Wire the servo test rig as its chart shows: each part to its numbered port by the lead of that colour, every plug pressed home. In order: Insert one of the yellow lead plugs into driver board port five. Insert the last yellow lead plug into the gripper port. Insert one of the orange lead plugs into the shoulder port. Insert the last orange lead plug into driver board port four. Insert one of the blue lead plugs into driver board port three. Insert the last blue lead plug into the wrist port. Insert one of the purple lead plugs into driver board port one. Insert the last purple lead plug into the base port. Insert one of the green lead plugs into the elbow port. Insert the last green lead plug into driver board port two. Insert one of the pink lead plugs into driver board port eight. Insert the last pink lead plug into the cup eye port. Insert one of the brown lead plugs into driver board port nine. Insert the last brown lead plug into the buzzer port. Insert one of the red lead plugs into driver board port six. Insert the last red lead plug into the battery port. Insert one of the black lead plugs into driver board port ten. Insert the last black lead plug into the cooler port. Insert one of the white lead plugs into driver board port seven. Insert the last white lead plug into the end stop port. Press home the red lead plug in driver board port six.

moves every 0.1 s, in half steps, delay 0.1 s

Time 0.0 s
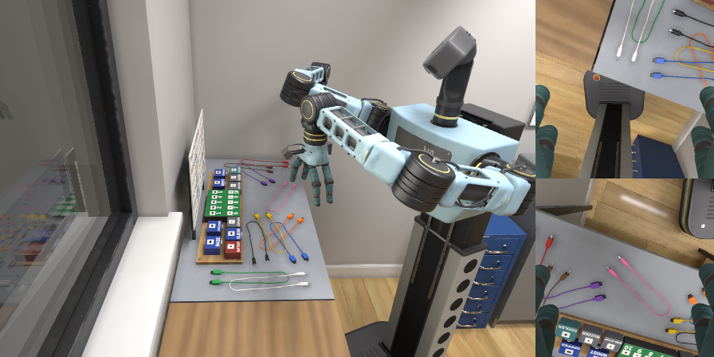C529 R555644626500600500542500409112t519434631i519566631m481566631r481434631e529586554 L535629473500600500458500591112t519566631i519434631m481434631r481566631e581590414

R503498499 L503498499
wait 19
R503498499502502501500
R504496500502506501500
R504494500503510499500
R506492501504516500500
R505490503506520501500e495514493
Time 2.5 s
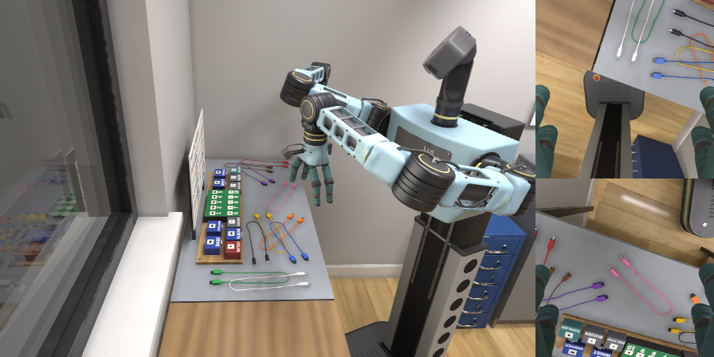C529 R555644626500600501539501408112t519434631i519566631m481566631r481434631e529586554 L535629473500600500458500591112t519566631i519434631m481434631r481566631e581590414

R505486503506526501500e493520492
R505484503509530500500e493524492
R505482503511536501500e494522490
R505480504513540502500e494524490
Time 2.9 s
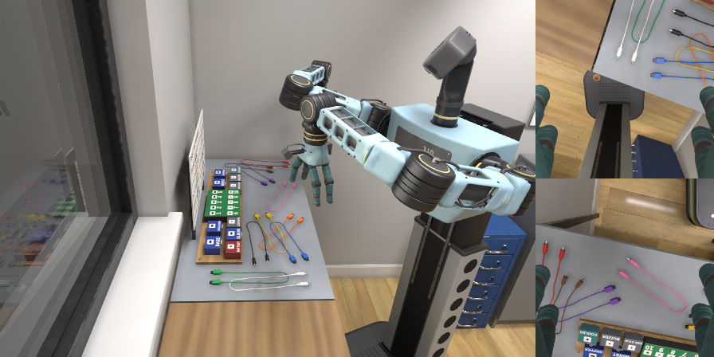C529 R555642627501600505525505403112t519434631i519566631m481566631r481434631e528589553 L535629473500600500458500591112t519566631i519434631m481434631r481566631e581590414

R505478504514542503500e493528488
R505476504513546504500e493528488
R503474504517550506500e494532486
R500472504518554509500e494534486
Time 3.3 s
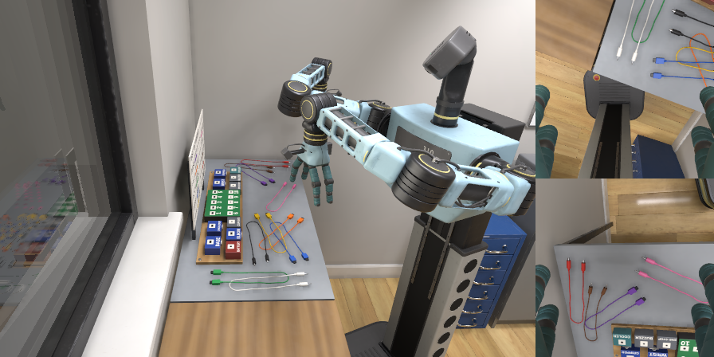C529 R556638628502599513499513401112t519434631i519566631m481566631r481434631e527593551 L535629473500600500458500591112t519566631i519434631m481434631r481566631e581590414

R498470504520556510500e494542486
R496466503521560512500e494542484
R493466501523562516500e496548485
R492464498523562520500e496552485
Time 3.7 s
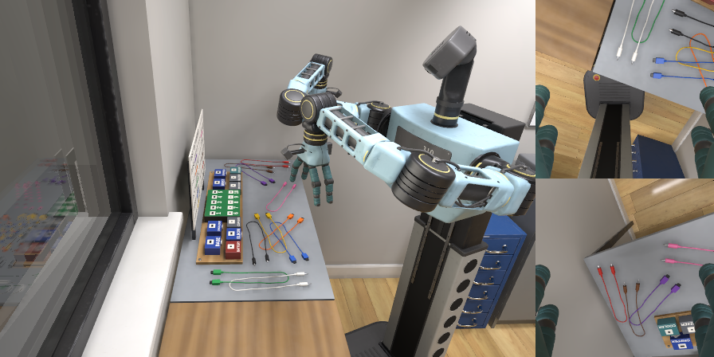C529 R555632629503597526459525412112t519434631i519566631m481566631r481434631e525602547 L535629473500600500458500591112t519566631i519434631m481434631r481566631e581590414

R488462497526564524500e500554487
R485462495526564528500e501554480
R479462492526564533500e502560481
R475462488527564535500e507560481
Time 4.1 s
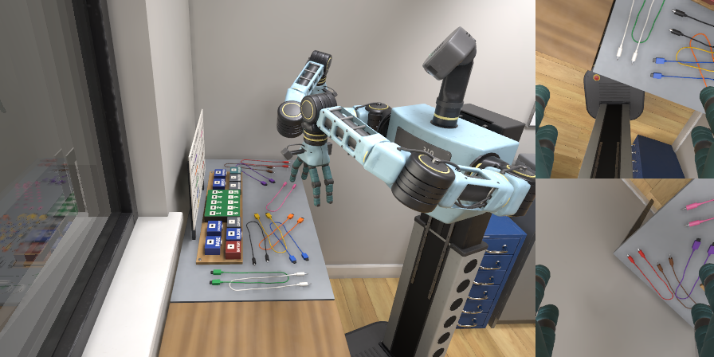C529 R552625629502591540425528440112t519434631i519566631m481566631r481434631e525612544 L535629473500600500458500591112t519566631i519434631m481434631r481566631e581590414

R472464484527564540500e510566485
R468466480526562546500e513568482
R463468475525558550500e517570488
R459472469523556553500e521572488
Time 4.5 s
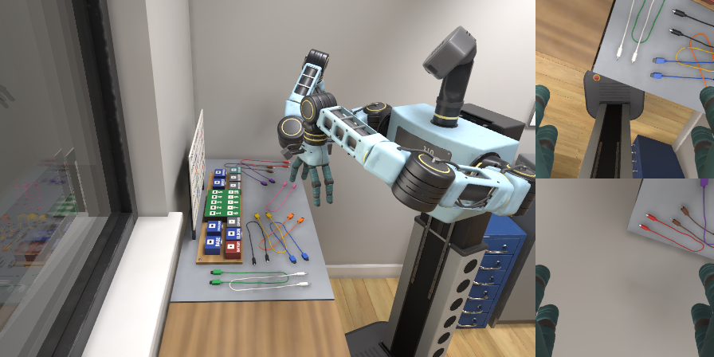C529 R547619627499584554405516474112t519434631i519566631m481566631r481434631e527621542 L535629473500600500458500591112t519566631i519434631m481434631r481566631e581590414

R455476465520552559500e526574488
R453482459519550562500e530574488
R450488451515546565500e537576489
R447496445510542567500e542576491
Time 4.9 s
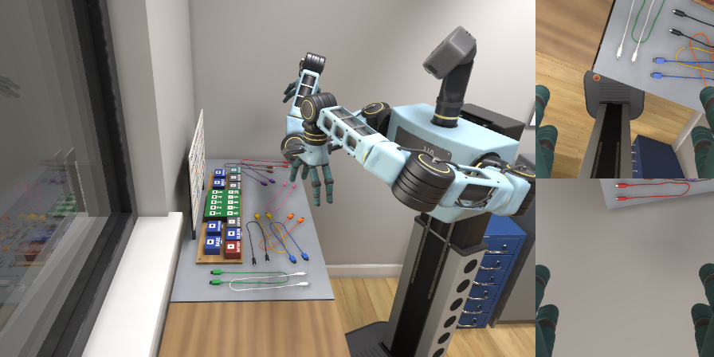C529 R538615621492574566402483507112t519434631i519566631m481566631r481434631e531634540 L535629473500600500458500591112t519566631i519434631m481434631r481566631e581590414

R446502438504536569500e547576494
R444510428500532569500e555578496
R443520412497526570500e566580497
R435530382496512563500e582588495
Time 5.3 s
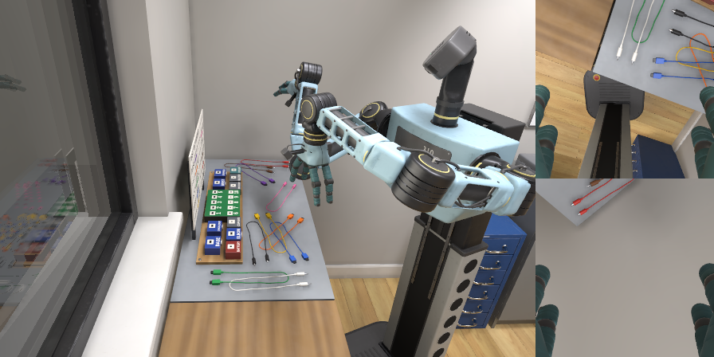C529 R528615610480565573421445528112t519434631i519566631m481566631r481434631e540648539 L535629473500600500458500591112t519566631i519434631m481434631r481566631e581590414

R430538346503486539500e597586494
R438538321520458505500e597574492
R454534311539434470500e589558490
R473534309557418447500e581544488
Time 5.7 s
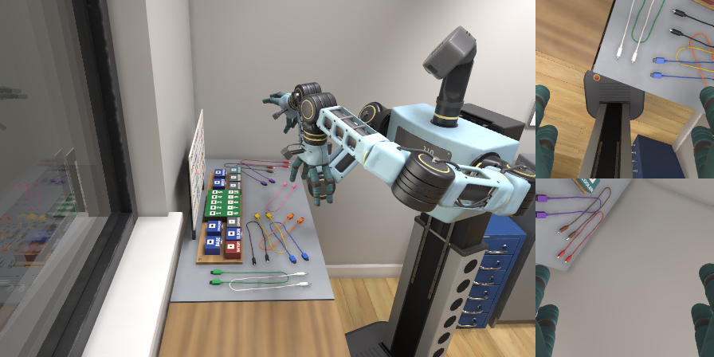C529 R515620586462555574438425523112t519434631i519566631m481566631r481434631e556663538 L535629473500600500458500591112t519566631i519434631m481434631r481566631e581590414

R486546304567410435500
R493586290579402425500 L504500500
R491654276603394408500
R478710298649390399500
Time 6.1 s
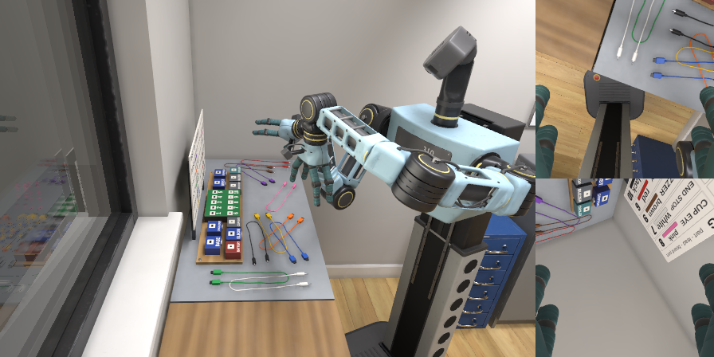C529 R511629550442544569420456460112t519434631i519566631m481566631r481434631e571671537 L535629473500600500458500591112t519566631i519434631m481434631r481566631e581590414

R444692359706396415500e553508637
R408612420747408449500e494480664
R388534446774424482500e450454667
R395506442788442507500e430428662
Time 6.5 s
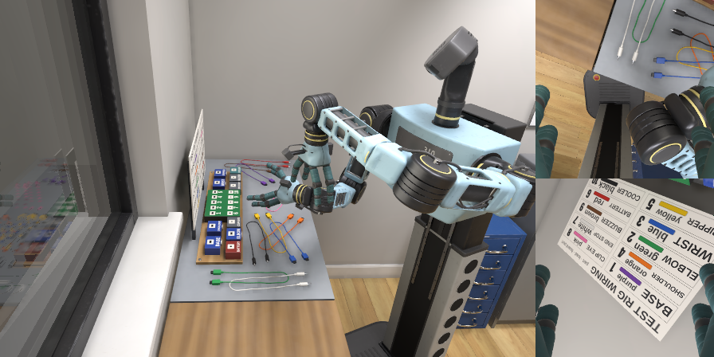C529 R501658522417505555461567436112t519434631i519566631m481566631r481434631e582674557 L535629473500600500458500591112t519566631i519434631m481434631r481566631e581590414

R415530437799462525500e427408649
R440570444798478545500e437400630
R469598454784488565500e458408600
R499602453759490584500e480434568
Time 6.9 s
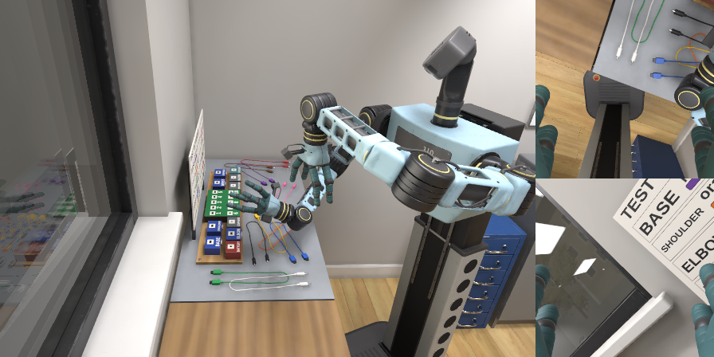C529 R484661509413456479456553572112t519434631i519566631m481566631r481434631e571660582 L535629473500600500458500591112t519566631i519434631m481434631r481566631e581590414

R523588444731488601500e502466537
R536566440708488617500e520498514
R529544450692490627500e536518500
R509524478684494629500
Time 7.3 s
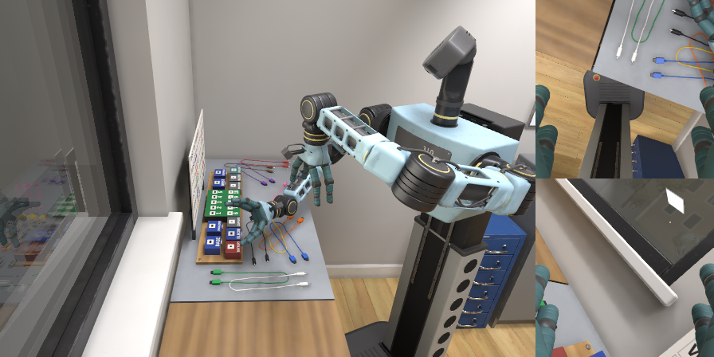C529 R488680497435493424475408530112t519434631i519566631m481566631r481434631e573655590 L535629473500600500458500591112t519566631i519434631m481434631r481566631e581590414

R480502513680500623500
R461480534668506602500
R459458529644508570500e488510483
R479440501610504535500e448494484
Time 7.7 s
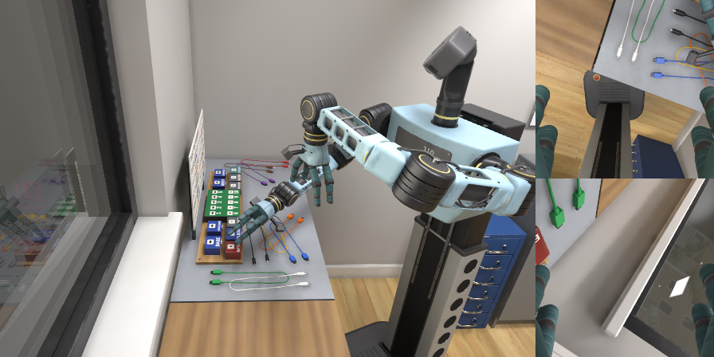C529 R486682497431522431536428441112t519434631i519566631m481566631r481434631e578659588 L535629473500600500458500591112t519566631i519434631m481434631r481566631e581590414

R512438470583498503500e412472488
R546448465568496480500e392446494
R567464490566500470500e388424501
R579476534569506467500e398408508
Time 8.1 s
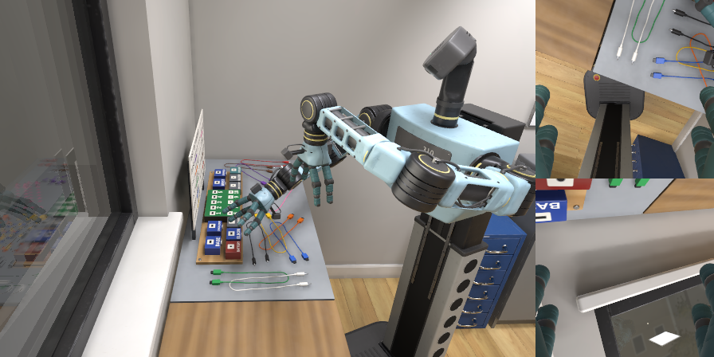C529 R485673495427549452542477412112t519434631i519566631m481566631r481434631e566655586 L535629473500600500458500591112t519566631i519434631m481434631r481566631e581590414

R581482581576516468500e413400514
R576482619577526470500e432398516
R566480639569540473500e449400518
R553482639547560476500e464408518
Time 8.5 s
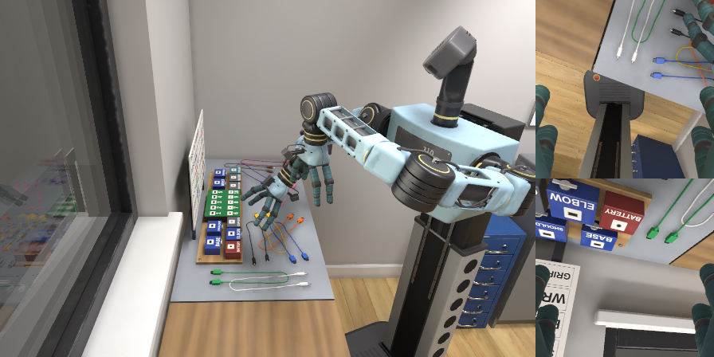C529 R499670507436576486534511406112t519434631i519566631m481566631r481434631e550638589 L535629473500600500458500591112t519566631i519434631m481434631r481566631e581590414

R535492619517580479500e477420515
R519506589489592486500e486434511
R506516561470598492500e493452510
R499522539459600498500e497460507
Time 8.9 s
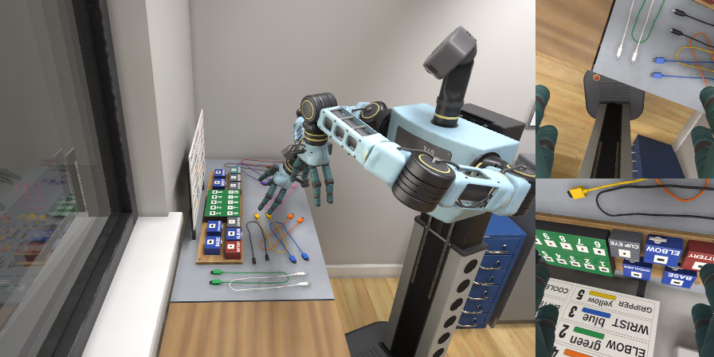C529 R507669529448583523495524403112t519434631i519566631m481566631r481434631e546623592 L535629473500600500458500591112t519566631i519434631m481434631r481566631e581590414

R494524526455598501500e497464505
R491524518454596502500e501472507
R489522513455594505500e503476508
R488520510457594506500e502476505
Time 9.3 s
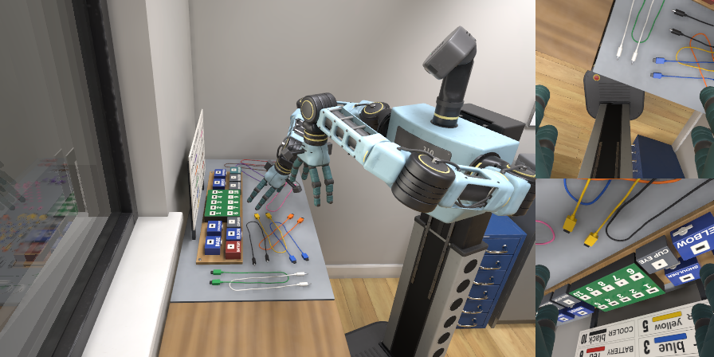C529 R506673535464589527440500420112t519434631i519566631m481566631r481434631e546616594 L535629473500600500458500591112t519566631i519434631m481434631r481566631e581590414

R488516510460592505500e504478506
R488514510462590504500e505484507
R487512509465588503500e505488507
R487510509468586502500e505488507
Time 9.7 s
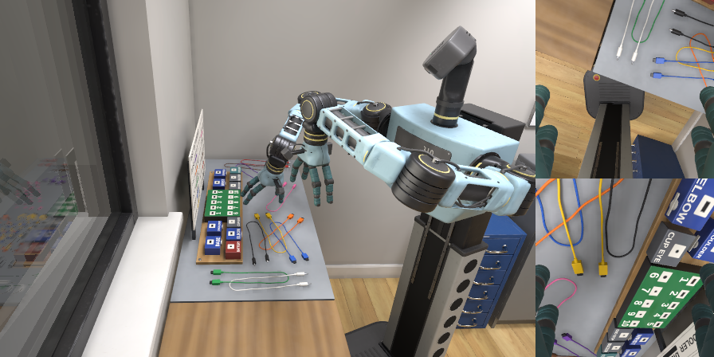C529 R503677537475595521407483469112t519434631i519566631m481566631r481434631e547613595 L535629473500600500458500591112t519566631i519434631m481434631r481566631e581590414

R488506507470582503500e505486507
R488504507470578501500e507486508
R488504507473574500500e505488507
R488502507476570499500e505492504
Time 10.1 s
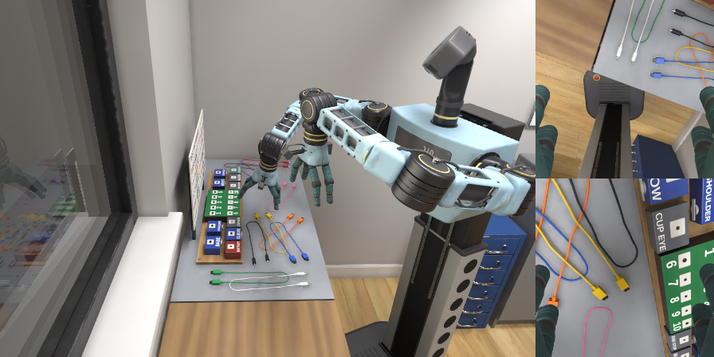C529 R500679539484598511406482529112t519434631i519566631m481566631r481434631e548610597 L535629473500600500458500591112t519566631i519434631m481434631r481566631e581590414

R488502506478564500500e505492507
R489500504480560499500e505492507
R489498504482554500500e505494504
R489498504485550499500e503496504
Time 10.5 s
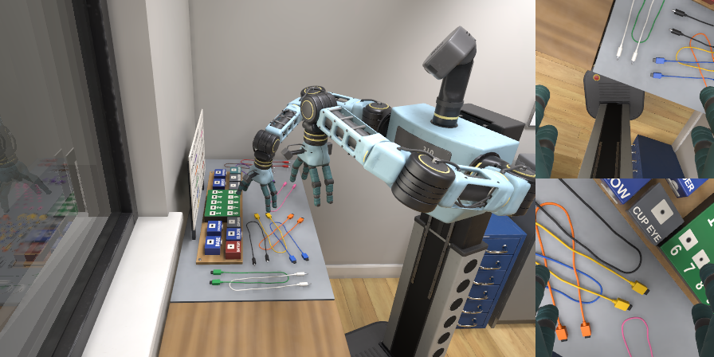C529 R498680540488599504423488562112t519434631i519566631m481566631r481434631e549609598 L535629473500600500458500591112t519566631i519434631m481434631r481566631e581590414

R492498503485544499500e503496504
R492498503487538498500
R494498504489532499500
R495498502491528500500
